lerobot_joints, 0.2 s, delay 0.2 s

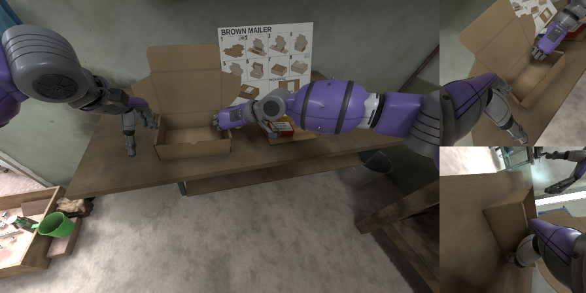R joints 110 49 -97 92 90 -23 -64, 631 -128 848, 65 0 -76, 0 100 0, 3, tips 16 41 123, 21 60 125, 4 59 125, -13 60 120. L joints 132 49 -98 117 73 -67 52, 512 115 955, -10 4 -99, -93 34 11, 96, tips 15 9 124, 21 -102 126, 4 -103 125, -12 -103 122. Torso joints 369. Base. Camera 182 -16 1247, 66 -13 -74, -19 -98 0
{"right_j1.pos": 109.9, "right_j2.pos": 48.7, "right_j3.pos": -97.3, "right_j4.pos": 92.4, "right_j5.pos": 89.8, "right_j6.pos": -22.6, "right_j7.pos": -64.5, "right_grip.pos": 3, "right_thumb_x.pos": 15.8, "right_thumb_y.pos": 41.0, "right_thumb_z.pos": 122.7, "right_index_x.pos": 21.3, "right_index_y.pos": 59.5, "right_index_z.pos": 124.9, "right_middle_x.pos": 4.0, "right_middle_y.pos": 59.1, "right_middle_z.pos": 124.7, "right_ring_x.pos": -12.6, "right_ring_y.pos": 59.6, "right_ring_z.pos": 120.3, "left_j1.pos": 131.5, "left_j2.pos": 49.4, "left_j3.pos": -97.7, "left_j4.pos": 116.8, "left_j5.pos": 72.5, "left_j6.pos": -67.0, "left_j7.pos": 52.3, "left_grip.pos": 100, "left_thumb_x.pos": 14.8, "left_thumb_y.pos": 9.3, "left_thumb_z.pos": 123.8, "left_index_x.pos": 21.3, "left_index_y.pos": -101.9, "left_index_z.pos": 125.5, "left_middle_x.pos": 4.0, "left_middle_y.pos": -102.6, "left_middle_z.pos": 125.4, "left_ring_x.pos": -12.5, "left_ring_y.pos": -103.0, "left_ring_z.pos": 122.0, "t1.pos": 369.5, "forward.pos": 0.0, "left.pos": 0.0, "turn_left.pos": 0.0}

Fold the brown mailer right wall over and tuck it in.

{"right_j1.pos": 109.5, "right_j2.pos": 48.4, "right_j3.pos": -97.4, "right_j4.pos": 92.0, "right_j5.pos": 90.1, "right_j6.pos": -22.6, "right_j7.pos": -64.7, "right_grip.pos": 0, "right_thumb_x.pos": 19.6, "right_thumb_y.pos": 68.9, "right_thumb_z.pos": 108.1, "right_index_x.pos": 20.3, "right_index_y.pos": 40.5, "right_index_z.pos": 116.9, "right_middle_x.pos": 4.7, "right_middle_y.pos": 49.0, "right_middle_z.pos": 120.6, "right_ring_x.pos": -12.5, "right_ring_y.pos": 58.3, "right_ring_z.pos": 119.8, "left_j1.pos": 131.5, "left_j2.pos": 49.4, "left_j3.pos": -97.7, "left_j4.pos": 116.7, "left_j5.pos": 72.5, "left_j6.pos": -67.0, "left_j7.pos": 52.3, "left_grip.pos": 100, "left_thumb_x.pos": 14.7, "left_thumb_y.pos": 9.3, "left_thumb_z.pos": 124.3, "left_index_x.pos": 21.3, "left_index_y.pos": -103.8, "left_index_z.pos": 124.6, "left_middle_x.pos": 4.3, "left_middle_y.pos": -102.2, "left_middle_z.pos": 125.2, "left_ring_x.pos": -12.4, "left_ring_y.pos": -103.6, "left_ring_z.pos": 121.9, "t1.pos": 369.4, "forward.pos": -1.5, "left.pos": 1.1, "turn_left.pos": 0.0}
